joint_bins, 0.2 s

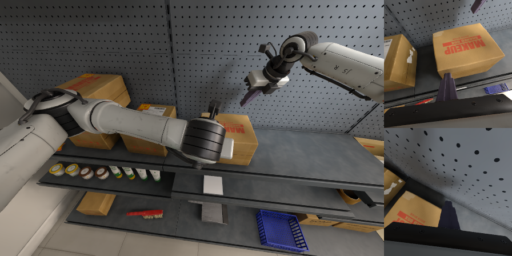R joints 97 35 -84 73 -93 74 21, 665 -180 1083, 42 20 -88, 32 -95 -7, 0. L joints 89 14 -89 119 -128 96 96, 454 -18 1018, 61 -7 -79, -12 -99 0, 0. Torso joints 395. Base. Head 5 41. Camera 154 7 1372, 75 6 -66, 8 -100 0

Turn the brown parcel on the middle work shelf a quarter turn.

124 124 128 119 130 124 98 0 127 128 127 128 127 127 128 1 128 128 128 128 128 128
